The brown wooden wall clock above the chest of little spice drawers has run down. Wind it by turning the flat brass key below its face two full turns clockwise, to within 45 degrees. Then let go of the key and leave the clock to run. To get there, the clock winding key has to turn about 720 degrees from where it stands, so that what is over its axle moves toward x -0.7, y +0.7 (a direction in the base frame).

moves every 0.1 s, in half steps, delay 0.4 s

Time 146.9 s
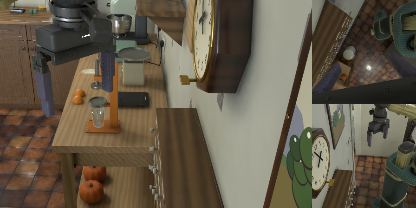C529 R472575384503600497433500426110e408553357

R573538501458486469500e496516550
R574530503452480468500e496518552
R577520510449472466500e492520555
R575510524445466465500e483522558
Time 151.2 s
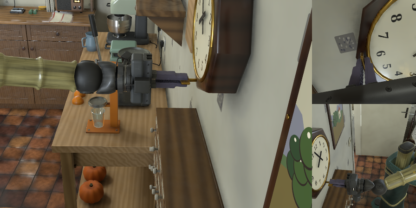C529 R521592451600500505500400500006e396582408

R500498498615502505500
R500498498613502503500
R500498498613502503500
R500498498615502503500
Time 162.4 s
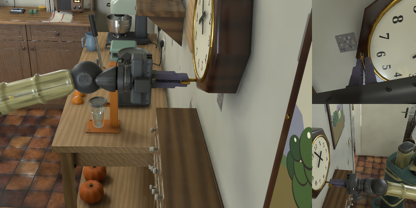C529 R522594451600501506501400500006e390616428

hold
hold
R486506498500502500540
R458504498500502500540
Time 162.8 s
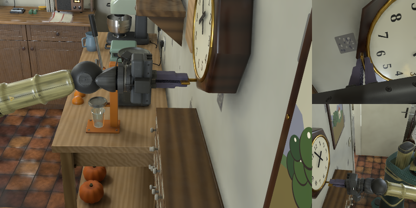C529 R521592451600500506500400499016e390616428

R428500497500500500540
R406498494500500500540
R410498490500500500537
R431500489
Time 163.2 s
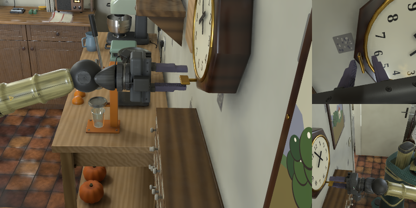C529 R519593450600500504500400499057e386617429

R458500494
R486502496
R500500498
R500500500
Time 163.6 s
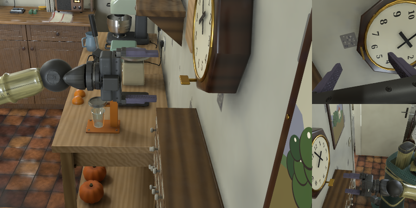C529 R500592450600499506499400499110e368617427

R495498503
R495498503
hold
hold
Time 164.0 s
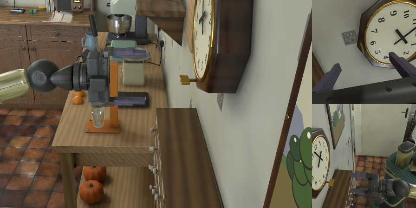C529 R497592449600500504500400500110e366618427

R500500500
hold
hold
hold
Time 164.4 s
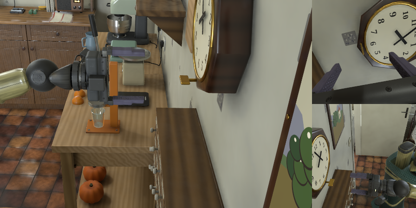C529 R496592449600500505500400500110e366618427

hold
hold
R502500498
hold
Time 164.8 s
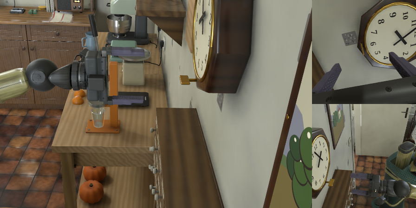C529 R496592450600500505500400500110e366618427

R500500498
hold
R498498500
R500498500
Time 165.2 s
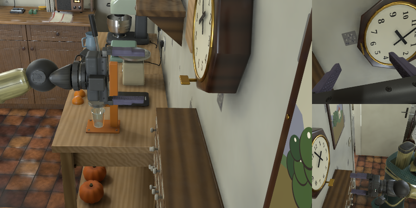C529 R497592449600500504500400500110e366618427

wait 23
R502500498
hold
R502500498
R495498503
hold
hold
hold
hold
R500500500
R500500498
R502500498
R502500498
hold
hold
hold
hold
hold
hold
hold
hold
hold
hold
hold
hold
R503500496
hold
hold
hold
hold
hold
hold
hold
hold
hold
hold
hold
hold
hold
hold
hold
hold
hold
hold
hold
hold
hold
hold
R502498498
hold
hold
hold
R500500500
hold
hold
hold
hold
hold
hold
hold
R502500498
R502500498
hold
hold
hold
hold
hold
hold
hold
hold
hold
hold
R495500503
R495500505
hold
hold
hold
hold
hold
hold
hold
hold
R503500496
R502500498
hold
hold
hold
hold
hold
hold
hold
hold
hold
hold
hold
hold
R493500503
hold
R500498500
hold
hold
hold
hold
R503500496
R505500495
hold
R500500500
done
